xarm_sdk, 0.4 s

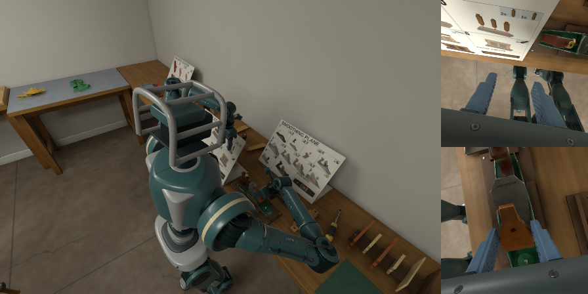R 392 -42 942, 0 51 -86, 100 -1 -1, 45. L 349 199 1122, 0 1 -100, -10 -100 -1, 50. Base. Camera -166 -477 1826, 44 62 -65, 82 -57 0
right.set_servo_cartesian([391.5, -42.1, 941.9, -179.1, -30.4, 88.8])
right.set_gripper_position(349)
left.set_servo_cartesian([348.5, 199.3, 1121.9, -179.3, 0.2, -5.6])
left.set_gripper_position(386)
base.move(0.0, 0.0, 0.0)

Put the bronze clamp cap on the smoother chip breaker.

right.set_servo_cartesian([391.4, -36.4, 936.7, -179.1, -30.4, 88.9])
right.set_gripper_position(273)
left.set_servo_cartesian([348.6, 199.6, 1121.7, -179.4, 0.2, -5.6])
base.move(0.1, 0.1, 0.0)
